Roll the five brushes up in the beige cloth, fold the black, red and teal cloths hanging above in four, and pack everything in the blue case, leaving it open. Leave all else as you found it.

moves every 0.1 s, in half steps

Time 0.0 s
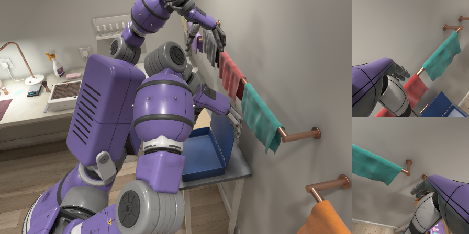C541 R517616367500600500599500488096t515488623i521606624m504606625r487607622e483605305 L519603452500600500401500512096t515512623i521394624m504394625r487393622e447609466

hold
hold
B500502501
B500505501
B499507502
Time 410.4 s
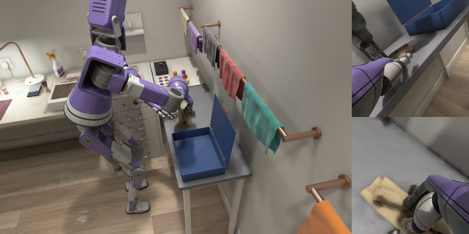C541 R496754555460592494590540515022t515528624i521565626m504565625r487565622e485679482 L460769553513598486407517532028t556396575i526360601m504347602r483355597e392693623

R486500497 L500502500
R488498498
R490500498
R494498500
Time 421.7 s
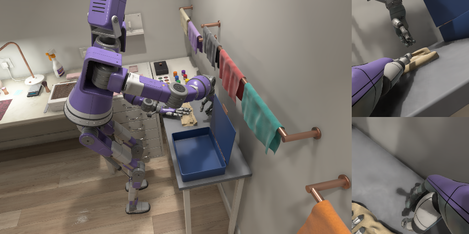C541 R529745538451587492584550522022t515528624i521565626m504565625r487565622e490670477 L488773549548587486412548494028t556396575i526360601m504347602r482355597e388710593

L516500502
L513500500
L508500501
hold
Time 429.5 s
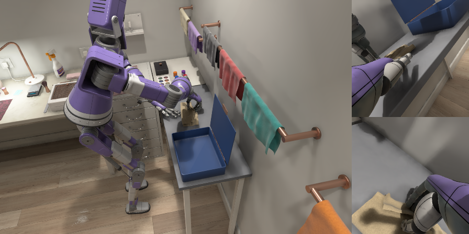C541 R512758563476597496595524521027t514525625i521567626m504567625r487567622e483680490 L466769554513598486407517532028t556396575i526360601m504347602r482355597e397693624

hold
R504506499t501503500
R508506501501500498500
R515506501500500494500t501503500
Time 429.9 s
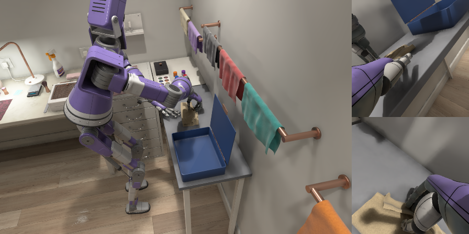C541 R512758563476597496595524521027t514525625i521567626m504567625r487567622e483679490 L466769554513598486407517532028t556396575i526360601m504347602r482355597e397693624

R516506502501500492500
R519508500501500492500t502504499
R521504501500500494500
R523502502500500494500t501500500
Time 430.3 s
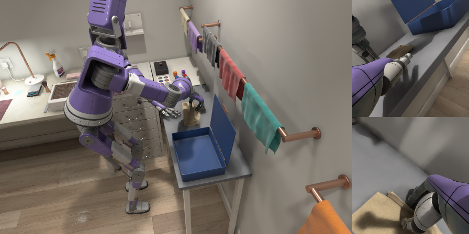C541 R516759563480598496596520521023t515528624i521566625m504567625r487567622e483680491 L466769554513598486407517532028t556396575i526360601m504347602r482355597e397693624

R522502504502500494500i500502500
R523502502503500492500t500499500i500502500
R518502502i500503500
R515502501499500496500
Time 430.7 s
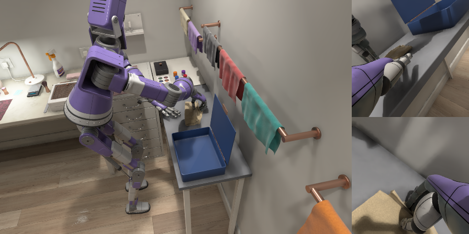C541 R521759564485599497597515521025t516527624i521567625m504567625r487567622e483680492 L466769554513598486407517532028t556396575i526360601m504347602r482355597e397693624

R508502501t499500500e502494507
R504502499501500498500
R502502501t499500500
hold
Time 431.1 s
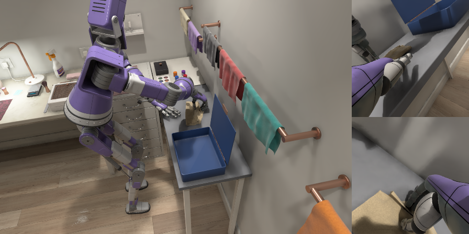C541 R522759564486599498597514521026t515526624i521568625m504567625r487567622e483679493 L466769554513598486407517532028t556396575i526360601m504347602r482355597e397693624

hold
Ri500501501
hold
hold
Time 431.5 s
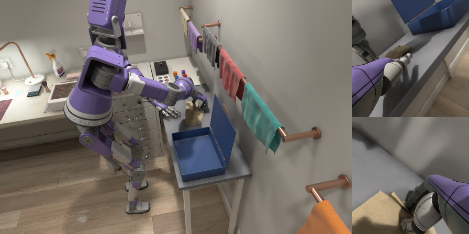C541 R522759564486599498597514521026t515526624i521567626m504567625r487567622e483679493 L466769554513598486407517532028t556396575i526360601m504347602r482355597e397693624

hold
R500498500
R500494500
R500484500
R501476498i500499500
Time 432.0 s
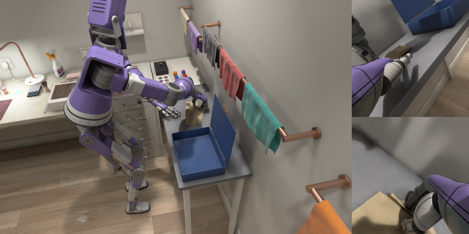C541 R522758564486599498597514521026t515526624i521569626m504567625r487567622e483678492 L466769554513598486407517532028t556396575i526360601m504347602r482355597e397693624

R504472495499500504500
R508470490499498508500i500499499
R516466480499496515500
R523466470497496520500
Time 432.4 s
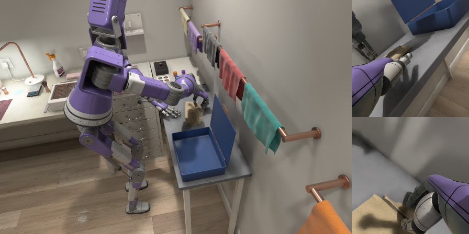C541 R523752562481598497596519522026t515527624i521567625m504567625r487567622e486675489 L466769554513598486407517532028t556396575i526360601m504347602r482355597e397693624

R527464465497494526500
R530464464498492529500
R530464464499494527500
R527468465498494525500
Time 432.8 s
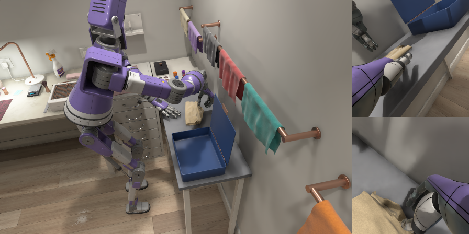C541 R528744554463593494589537526026t515527624i521567625m504567625r487567622e489670486 L466769554513598486407517532028t556396575i526360601m504347602r482355597e397693624

R520474473497496520500
R512484483499496515500
hold
R503498497
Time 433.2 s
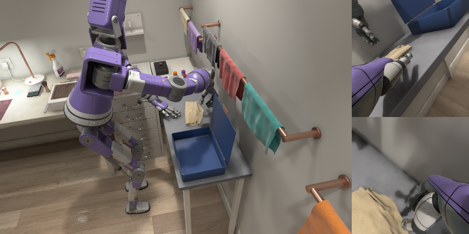C541 R531740550454588492584546528026t515527624i521567625m504567625r487567622e490668487 L466769554513598486407517532028t556396575i526360601m504347602r482355597e397693624

hold
hold
hold
hold
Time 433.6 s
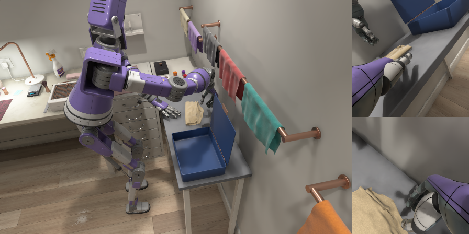C541 R531740550454588492584546528026t515527624i521567625m504567625r487567622e490668487 L466769554513598486407517532028t556396575i526360601m504347602r482355597e397693624

hold
hold
hold
hold
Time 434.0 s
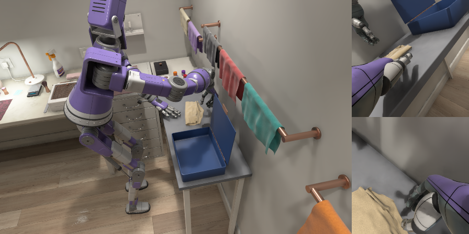C541 R531740550454588492584546528026t515527624i521567625m504567625r487567622e490668487 L466769554513598486407517532028t556396575i526360601m504347602r482355597e397693624

R498504506t500501500m500499500r500498500
R496512511499500497500t500505500i500496500m500495500r500494500
R494522523499502496500m500495500e494502523
R492528529500502494500t500504500i500496500m500495500r501494500
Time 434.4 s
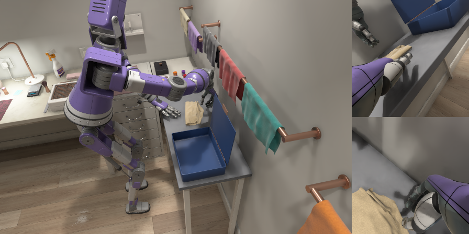C541 R530743552455589492585545527019t515530624i521564625m504563625r487562622e489668489 L466769554513598486407517532028t556396575i526360601m504347602r482355597e397693624

R490532533500502494500t500504500i500496500m500495500r501494500
R490534533501502492500t500504500i500496500m500495500r500494500
R490536535501502492500t500504500i500496500m500494500r500494500
R490534533501502492500t500504500i500496500m500494500r500494500
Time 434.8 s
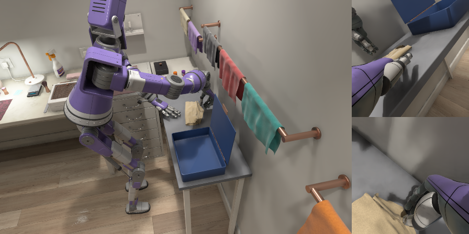C541 R529748558459591493587541526010t515534624i521560625m504558626r488556622e486671497 L466769554513598486407517532028t556396575i526360601m504347602r482355597e397693624

R489532530500502494500t500504500i500496500m500494500
R494528523500502494500t500504500i500496500
R495522515t500504500i500496500
R495518507t500505500i500495500
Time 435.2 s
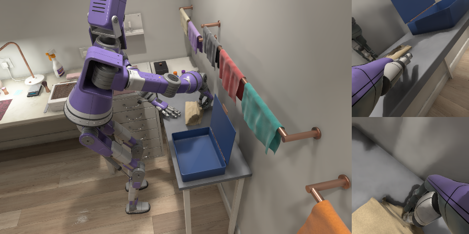C541 R527755564463593494589538525000t515540624i521555625m504551626r488551622e482674504 L466769554513598486407517532028t556396575i526360601m504347602r482355597e397693624

R499514502t500501500i500499500
R499512502t500505498i500497499m500498499
R497512501t500506498i500497499
R497512501
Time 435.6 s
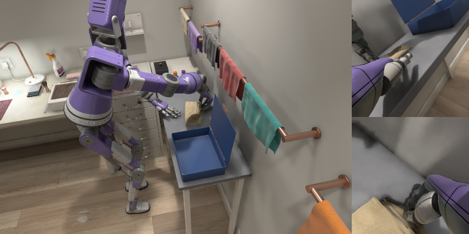C541 R527758564463593494589537525000t515542624i521553625m504550625r488551622e481675506 L466769554513598486407517532028t556396575i526360601m504347602r482355597e397693624

R497510501t500503499
R499508502t501504498m501496499r500496500
R500504500
hold
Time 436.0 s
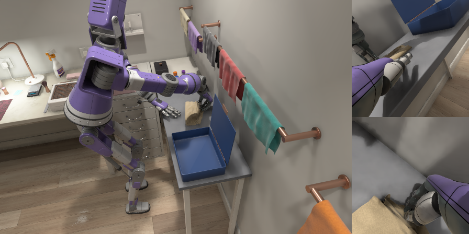C541 R527759565463593494589537525000t515542624i521553625m504548625r488548622e479675507 L466769554513598486407517532028t556396575i526360601m504347602r482355597e397693624

R501500498t500505499
hold
hold
R503500499501500498500
R506500500501500496500
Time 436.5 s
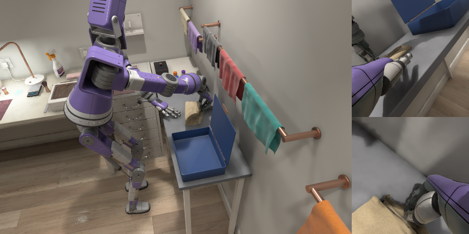C541 R527759565463593494589537525000t515542624i521553625m504548625r488547622e480675507 L466769554513598486407517532028t556396575i526360601m504347602r482355597e397693624

R511500500501500492500
R515500501502500488500
R515500499503500486500
R517500500503500486500i500497499m500498499
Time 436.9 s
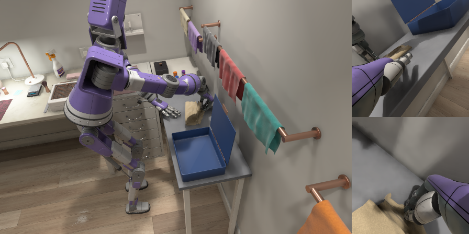C541 R530759565470595495592530526000t515542624i521553625m504548625r488547622e480676505 L466769554513598486407517532028t556396575i526360601m504347602r482355597e397693624

R518500498502500488500
R517500500502500488500
R517502500502500488500i499497499
R517502500502500488500
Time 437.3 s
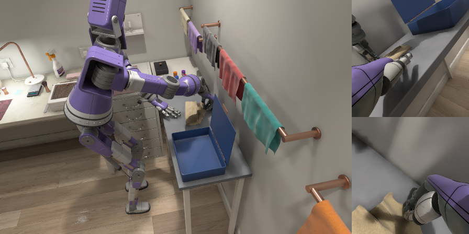C541 R534760564479598496594522526000t515542624i521553625m504548625r488547622e481676503 L466769554513598486407517532028t556396575i526360601m504347602r482355597e397693624

R517502500502500490500
R515500499502500490500
R513500500
R509502499501502496500
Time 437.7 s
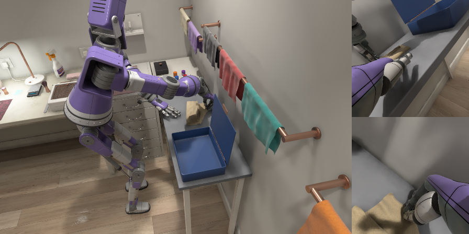C541 R537760564485599497595515526000t515542624i521552625m504548625r488547622e481676503 L466769554513598486407517532028t556396575i526360601m504347602r482355597e397693624

R504502499501500496500
hold
hold
hold
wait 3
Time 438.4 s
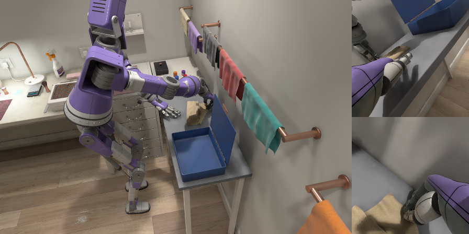C541 R537760564487599498595513527000t515542624i521552625m504548625r488547622e481676503 L466769554513598486407517532028t556396575i526360601m504347602r482355597e397693624

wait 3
R500498500
R500492500t500503499i500500499m500501500r499503500
R500484500t500494500i500507500m499510501r500508500
R498478499499500502500t500486500i500513500m500514501r499517500
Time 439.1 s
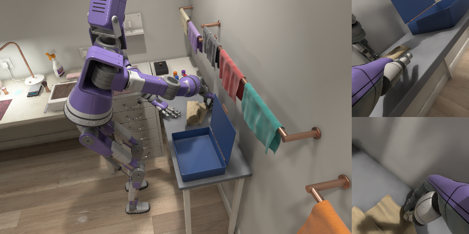C541 R537758564487599498595514526001t515539624i521556625m504554626r487552622e482676501 L466769554513598486407517532028t556396575i526360601m504347602r482355597e397693624

R496476492499500504500t500485500i500513500m500516500r500514500
R497474484500500506500r501509499
R499474472498500512500r501506500
R499474461498498518500
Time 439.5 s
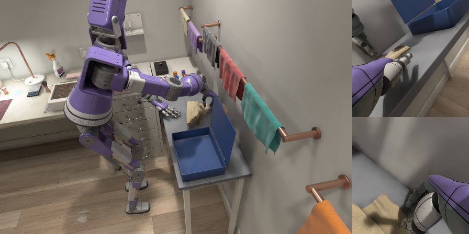C541 R537753561482598497595518526025t515527624i521567625m504567626r488565621e485674496 L466769554513598486407517532028t556396575i526360601m504347602r482355597e397693624

R500476453496498522500
R499474449496498522500
R499474449496498522500
R499476449498498523500
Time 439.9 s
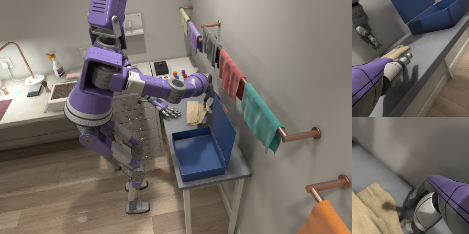C541 R536747550466594494590534527026t515526624i521567625m504567626r488568622e489671487 L466769554513598486407517532028t556396575i526360601m504347602r482355597e397693624

R498478453498498523500e513482471
R499478455497498520500
R500482466497498514500
R500490477498498510500
